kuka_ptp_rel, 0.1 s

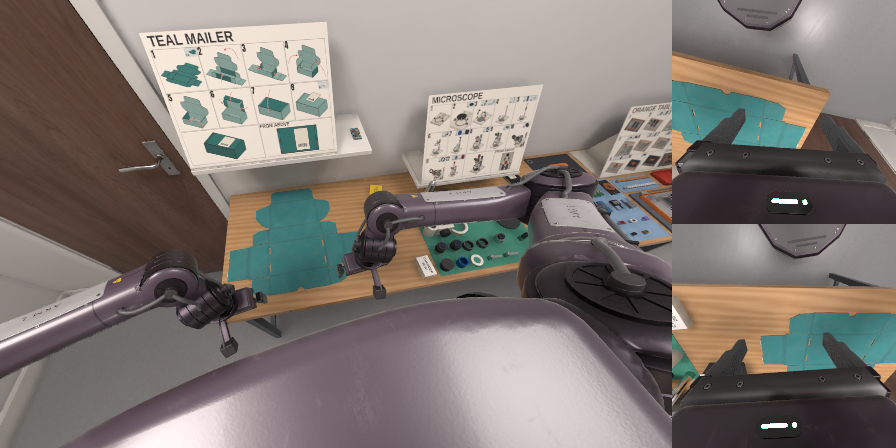R joints 58 54 -88 127 -76 -38 159, 336 -168 157, 18 1 -98, 4 100 2, 110. L joints 60 53 -91 127 -75 -40 159, 336 169 156, 20 0 -98, -1 100 0, 110. Torso joints 857. Base. Head -19 57. Camera 122 -23 775, 52 -18 -84, -32 -95 0

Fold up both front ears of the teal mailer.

R: PTP_REL {A1 0.45, A2 -0.89, A3 -0.89, A4 -0.06, A5 -0.28, A6 -0.93, A7 0.44}
L: PTP_REL {A1 -0.12, A2 0.01, A3 -0.07, A4 -0.13, A5 0.23, A6 -0.12, A7 -0.22}
SET_torso({t1 1.0})
